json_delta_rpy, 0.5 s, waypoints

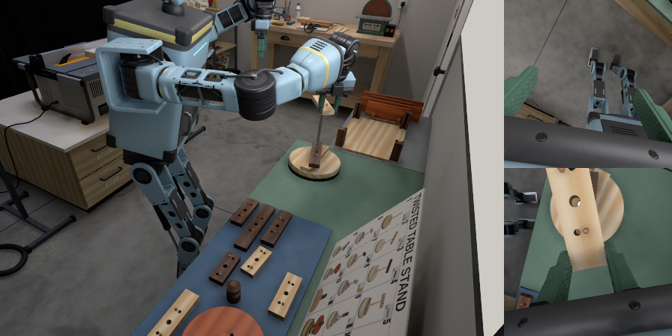R 557 -78 266, -2 22 -97, 98 21 3, 38. L 305 238 351, 1 0 -100, 0 -100 0, 110. Base. Camera 422 -1058 687, -9 82 -57, 99 13 3

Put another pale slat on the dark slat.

{"right": {"position": {"x": 4.2, "y": -1.0, "z": -12.7}, "rotation": {"roll": 0.0, "pitch": -0.2, "yaw": 0.0}, "grip": 0.00}, "left": {"position": {"x": -0.3, "y": -0.3, "z": 0.1}}, "base": {"forward": -0.1, "left": -0.1, "turn_left": 0.0}}
